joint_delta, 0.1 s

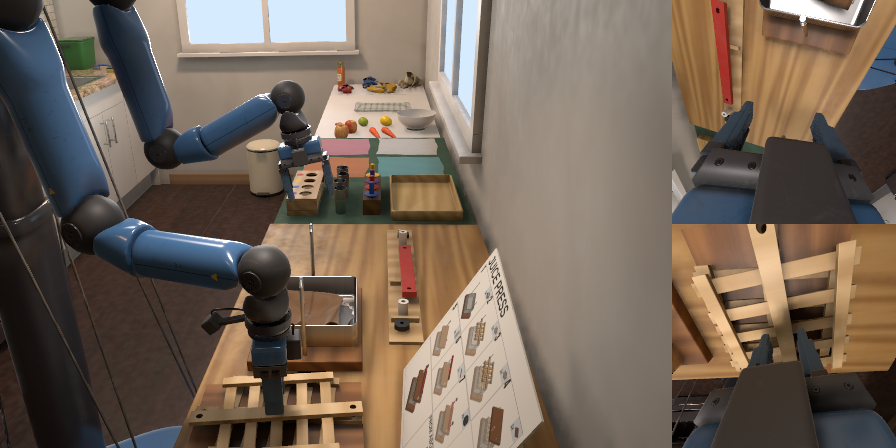R joints 23 9 84 0 -93 -28, 460 -377 89, 0 0 -100, 9 -100 0, 37. L joints -6 5 113 -1 -108 -85, 487 175 228, 19 0 -98, -98 1 -19, 84. Torso joints 842. Base. Camera 593 -1132 709, -4 92 -40, 100 3 -3

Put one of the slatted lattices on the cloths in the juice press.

R501501490500509499500 B500500500
